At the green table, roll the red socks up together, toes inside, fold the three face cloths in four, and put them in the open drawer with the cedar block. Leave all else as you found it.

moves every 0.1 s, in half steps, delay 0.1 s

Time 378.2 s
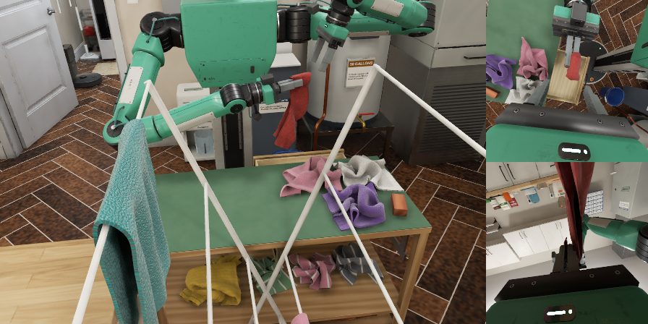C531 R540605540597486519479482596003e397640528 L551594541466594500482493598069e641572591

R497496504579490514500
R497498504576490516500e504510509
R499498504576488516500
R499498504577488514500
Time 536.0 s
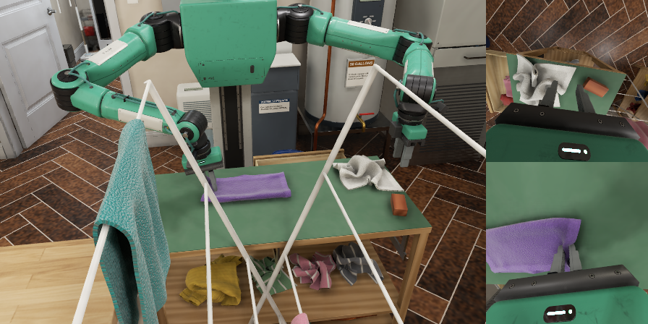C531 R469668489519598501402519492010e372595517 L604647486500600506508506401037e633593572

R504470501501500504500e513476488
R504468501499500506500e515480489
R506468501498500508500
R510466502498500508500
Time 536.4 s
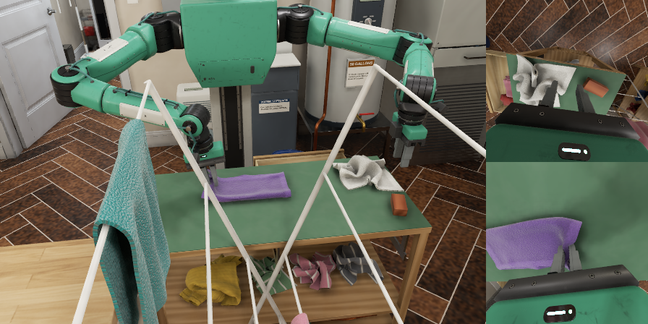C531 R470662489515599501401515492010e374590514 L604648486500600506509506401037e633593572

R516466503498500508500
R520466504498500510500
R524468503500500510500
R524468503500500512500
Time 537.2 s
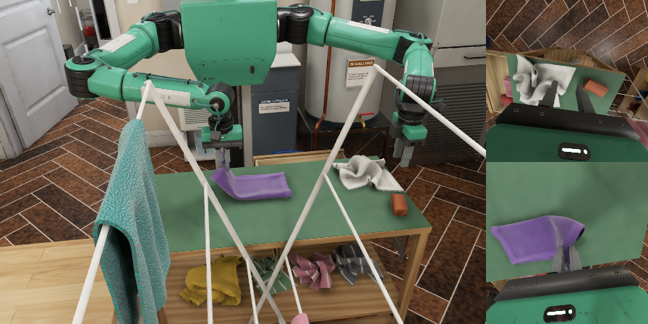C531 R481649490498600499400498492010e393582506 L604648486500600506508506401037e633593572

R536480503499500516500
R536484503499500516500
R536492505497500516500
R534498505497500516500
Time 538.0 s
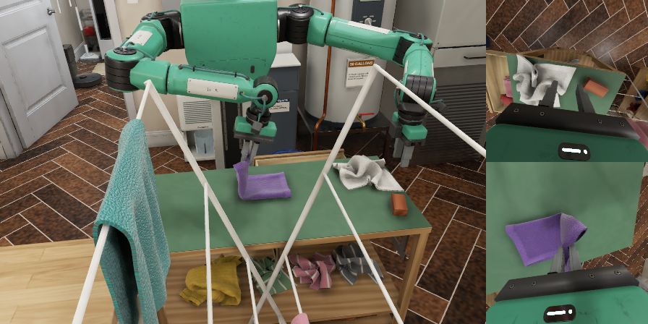C531 R498647491474597498404474492010e422578503 L604648486500600506508506401037e633593572

R534516503497500514500e571504504
R534518503498500512500
R532516504498500512500
R527516506498500512500
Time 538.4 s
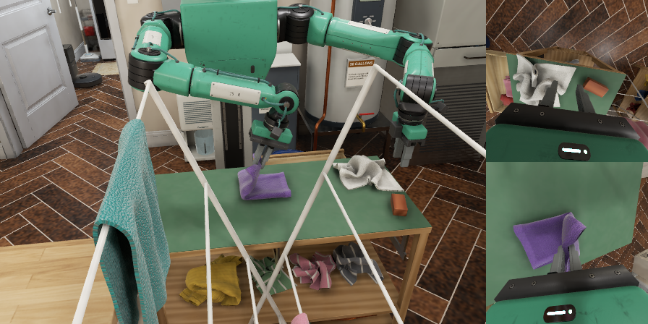C531 R506651492464593496407464492010e436580504 L604648486500600506508506401037e633593572

R528514504498500510500
R526512503498500508500
R524514503500500508500
R522516502500500508500
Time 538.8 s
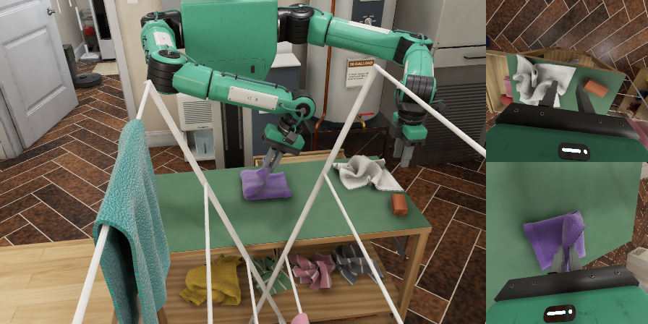C531 R512655492457590496410457493010e447582506 L604648486500600506508506401037e633593572

R520518504498500508500
R518518504497500505500
R516518503499500504500
R514518503499500504500
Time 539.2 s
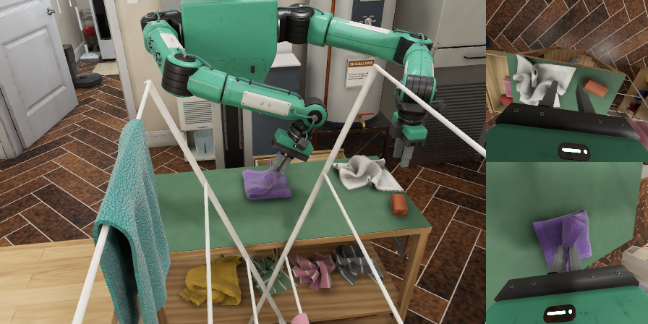C531 R517659493452588496413452493010e454586509 L604648486500600506508506401037e633593572

R508512502
hold
hold
hold
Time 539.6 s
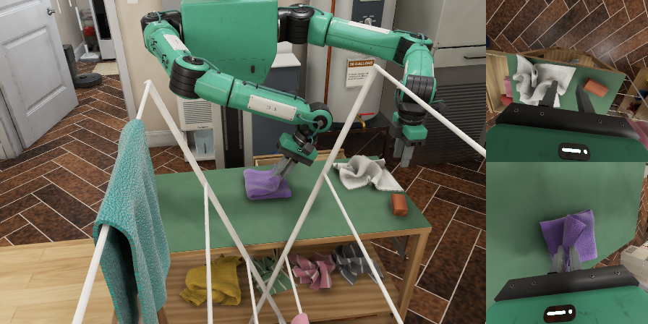C531 R518662493451587495413451493010e456587510 L604648486500600506508506401037e633593572

hold
hold
R497496504
hold
hold
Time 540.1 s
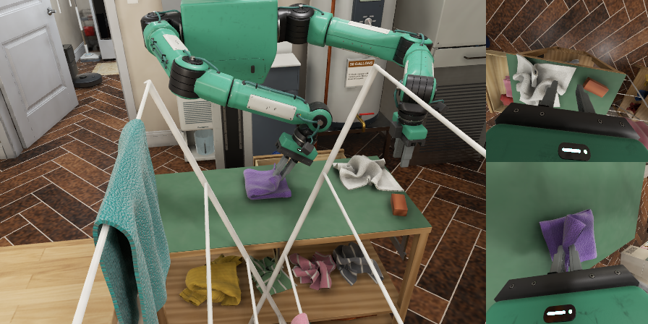C531 R518661493451587495413451493010e456587510 L604648486500600506508506401037e633593572

hold
R499500504
R500500508
R500500508
R499498506500500500505
hold
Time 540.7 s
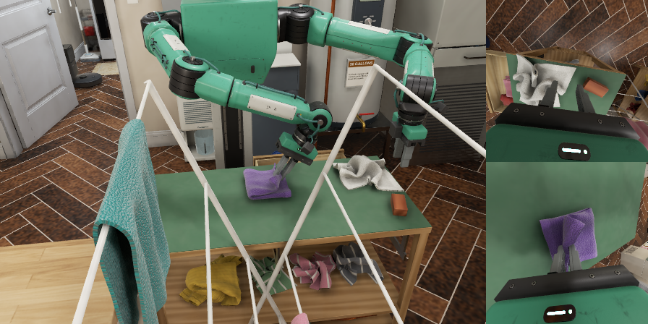C531 R519662494451587495413451493010e457587510 L604648486500600506508506401037e633593572

R497496504501500496510
R499496504501500494504
R500496502502500492503e495494497
R502496502500498492500
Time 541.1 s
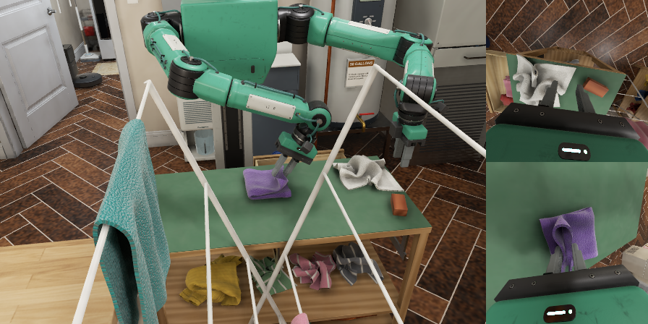C531 R519661494453588496412453493015e455587509 L604648486500600506508506401037e633593572

R502496502500500492513
R504496503500500490500
R504498503502500488508
R504496503502500488500
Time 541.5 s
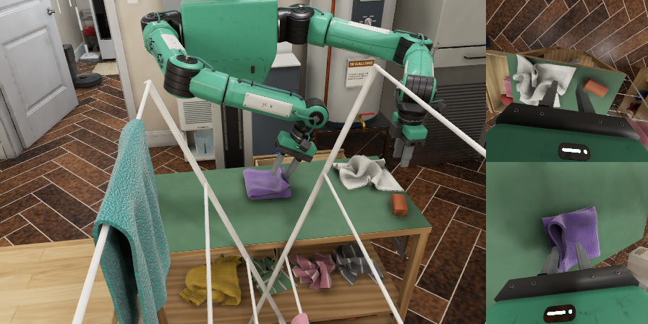C531 R520661494460591496409460492042e452586508 L604648486500600506508506401037e633593572

R504496503500500488506
R504496503500500488500
R504494503500500490504
R502492502500500490500
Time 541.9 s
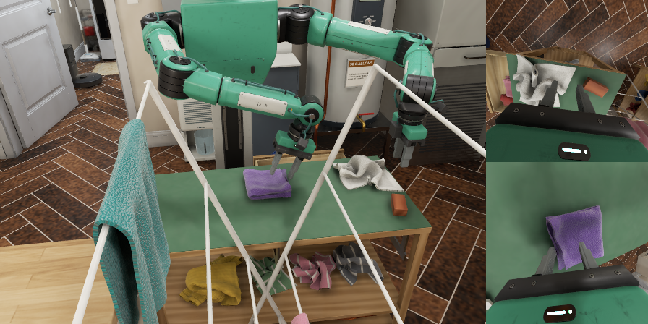C531 R521660495468595497406468492052e448586507 L604648486500600506508506401037e633593572

R500490502500500490503
R498486502502500490500
R496482501502500490503
R494480501500500488500
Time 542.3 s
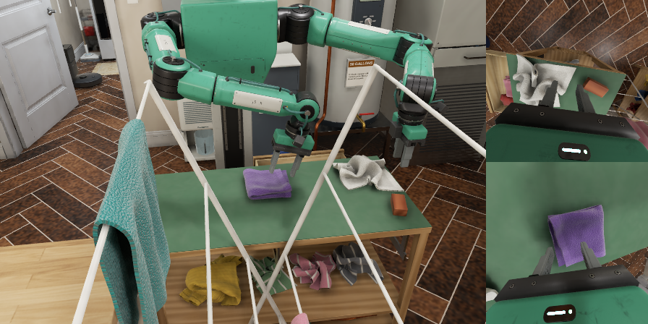C531 R522658495475597498404475492058e443585506 L604648486500600506508506401037e633593572

R493478503500500488500
R491474502502500490500
R491472502502500490500
R489472502500500490500
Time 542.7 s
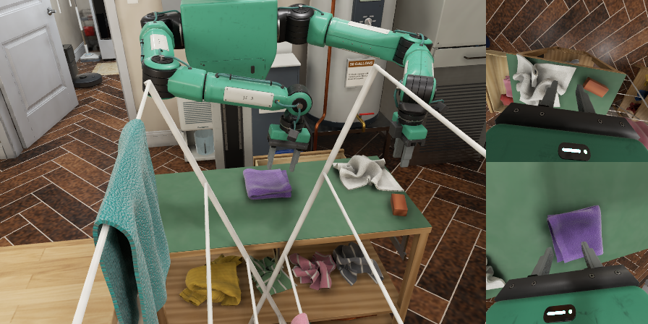C531 R520653494483599498402483492058e437584504 L604648486500600506508506401037e633593572

R489472502500500490503e476484495
R491480502e488490498
Re498500500
R498500502
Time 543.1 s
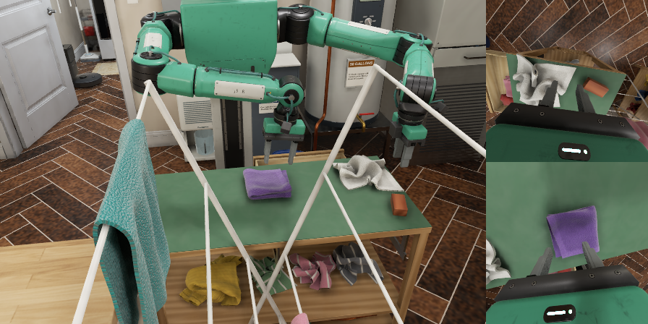C531 R519648495488599498401488492061e433581503 L604647486500600506509506401037e633593572

hold
hold
hold
R479500502502500492500
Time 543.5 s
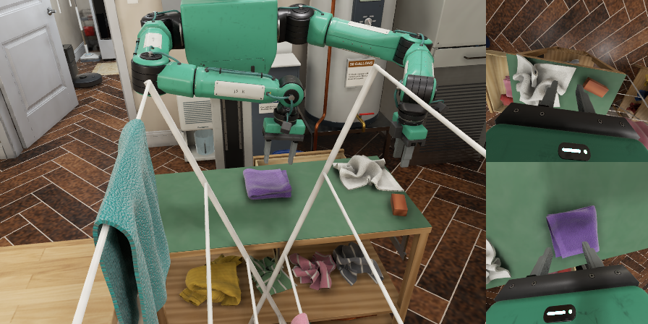C531 R519649494488599499401488492061e433582503 L604648486500600506508506401037e633593572

R461502500501500486497
R456502497501500484500
R460504498501500484500
R465506499501500486500 L500498502
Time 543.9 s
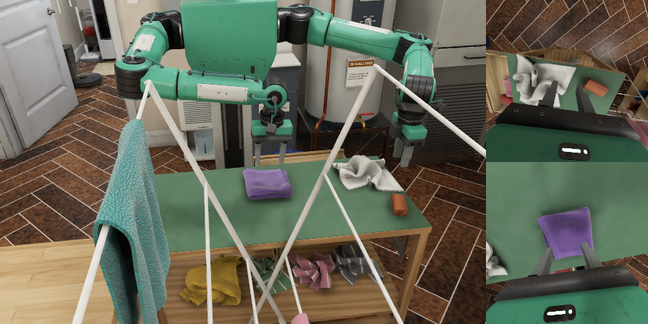C531 R511650493500600499400500492058e418584503 L604647486500600506508506401037e633593572

R469508502502500488500
R471508500502500488500
R473510501500500488497e456508505
R477510501500498490500e466508505
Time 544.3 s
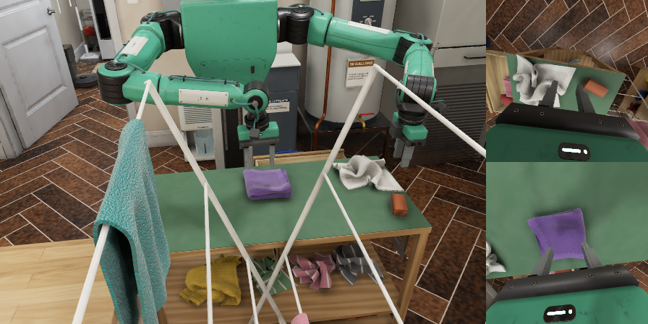C531 R505652493509600500401509492055e407587504 L604648486500600506509506401037e633593572

R480512500502498492500
R484518501502500492500
R484524501502500492500
R487526501501500494500
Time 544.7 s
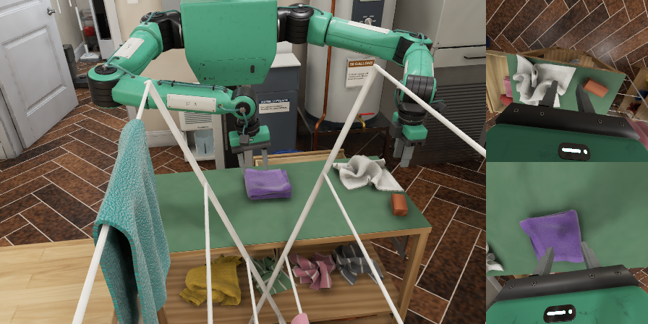C531 R501656493515599501402515491055e401590505 L604648486500600506508506401037e633593572

R489528502499500494500
R493526503
R495524503500500498500
R496524501
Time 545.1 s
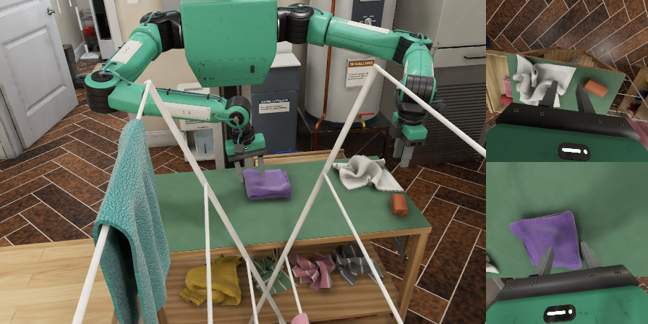C531 R500662493518598501402518491055e399595506 L604648486500600506508506401037e633593572

R496524499
R498520502
R500518502
R500510502
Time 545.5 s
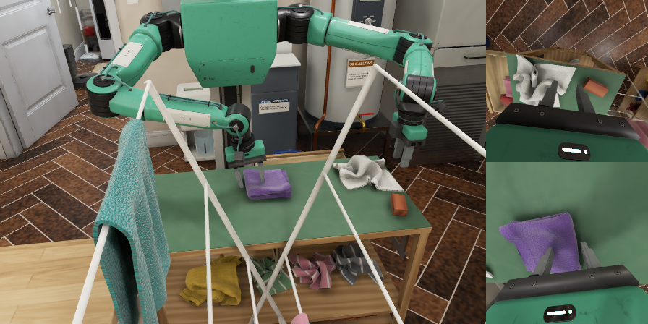C531 R500667493518598501402518492055e399597507 L604648486500600506508506401037e633593572

hold
hold
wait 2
R500500502500500500494
R502500502500500498500
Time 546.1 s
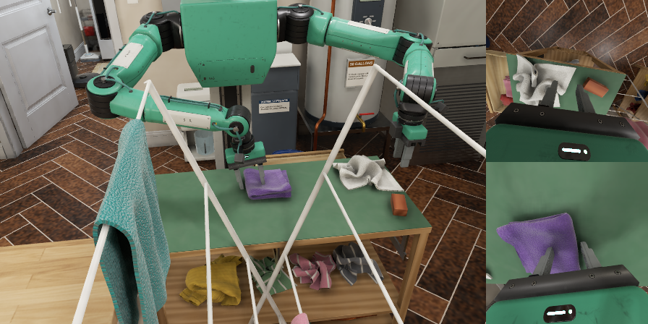C531 R500667493518598501402518492049e399598507 L604648486500600506508506401037e633593572

R504500503500500498495
R504500503501500496500
R504500503499500496495
R504498503499500496500
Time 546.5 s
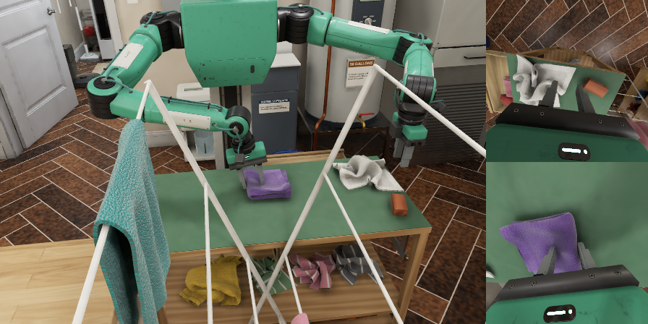C531 R501667493521598501403521492039e399599507 L604648486500600506508506401037e633593572

R504500503501500496495
R506500501501500494500
R504500501502500492495e496502501
R504500503500500492500
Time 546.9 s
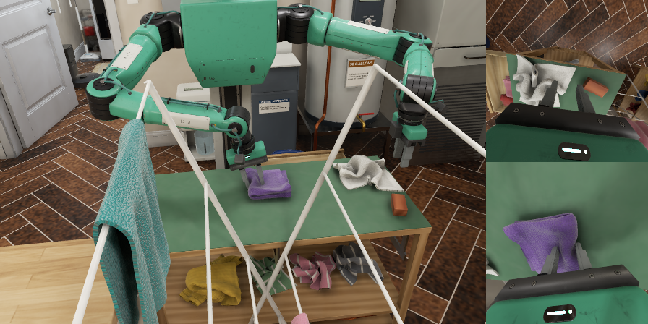C531 R502667493525597502403525492029e398599507 L604648486500600506508506401037e633593572

R505500503499500494495
R505498503501500494500
R504498503502500492496
R504500503
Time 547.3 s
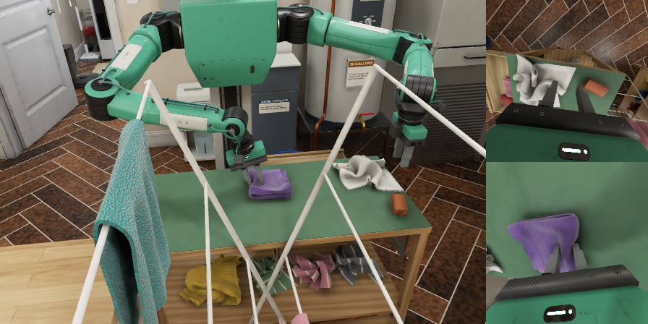C531 R503667493530595502405530492021e396600508 L604648486500600506508506401037e633593572

R504498503499500496491
R505498503
R504500503500500500493
hold
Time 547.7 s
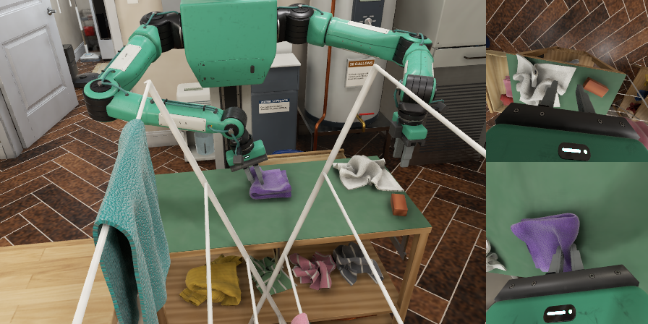C531 R504667493531595502405531492011e396601508 L604648486500600506508506401037e633593572

R502498502
R502498502500500498494
R500498502500500498494
R500500502
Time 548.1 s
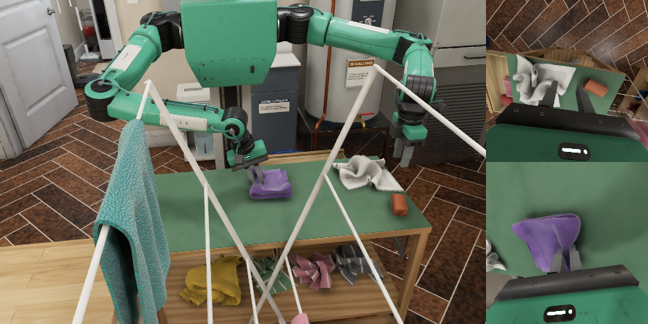C531 R505667493531595502405532492011e396601508 L604648486500600506508506401037e633593572

hold
R500498502
hold
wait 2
R502482502500500498500
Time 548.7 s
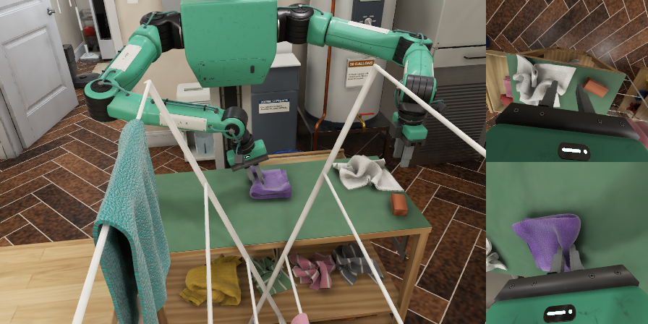C531 R505667493531595502405532492011e396601508 L604648486500600506508506401037e633593572

R504466503501500496500
R505460503501500496500
R505460503499500496500
R507460506499500494500
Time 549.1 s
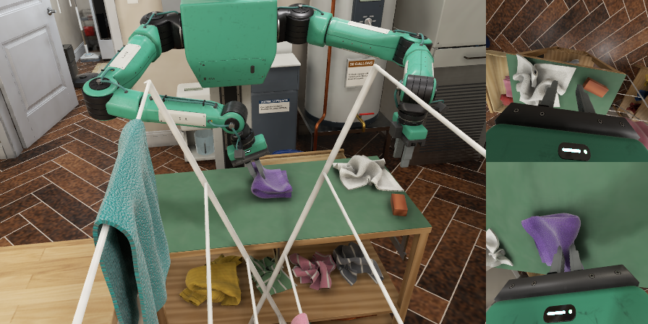C531 R506660493534594503406534492011e396598508 L604648486500600506508506401037e633593572

R509462506501502494500
R511464508501502494500
R512464511502500492500e503484496
R512462521500500492500e498486498
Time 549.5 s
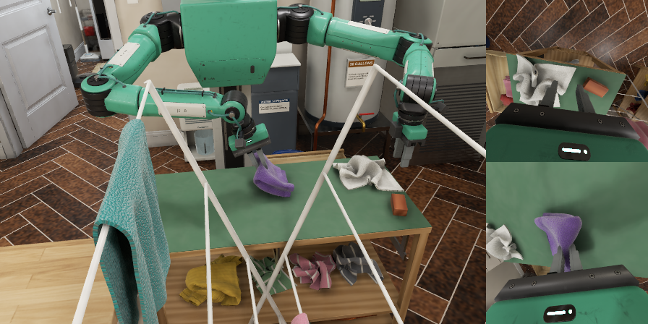C531 R508652495537593503408537492011e395595507 L604648486500600506508506401037e633593572

R512462531500500492500e498494500
R514462542502500492500e502492498
R515462548502500492500e502492498
R517468555500500492500
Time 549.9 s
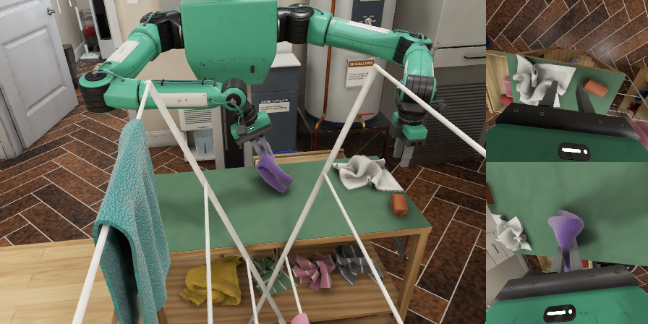C531 R512644502542591503410542492011e395593507 L604647486500600506508506401037e633593572

R518474559500500490500
R521482557502500490500
R523492556502500492500
R528498561500500492500
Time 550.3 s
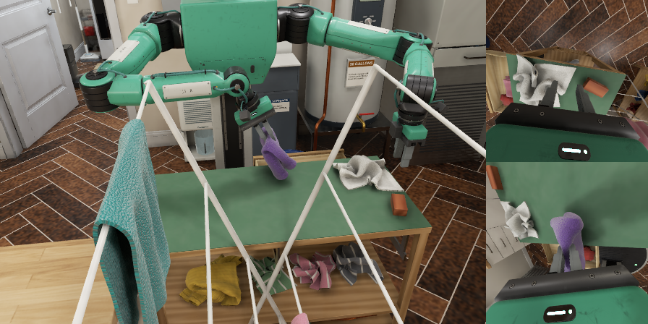C531 R516639514547588504412547493010e398594506 L604648486500600506508506401037e633593572

R531502568500500490500e527516497
R534504572502500490500e533518497
R538508573502500490500e539524498
R540510572500500488500
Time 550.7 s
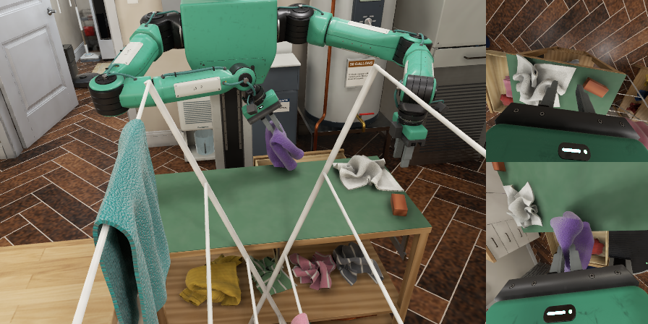C531 R524640528552585504415552493010e406597506 L604648486500600506508506401037e633593572

R541510570500498488500
R542512566500500490500
R542514556500500492500
R540516543500500492500
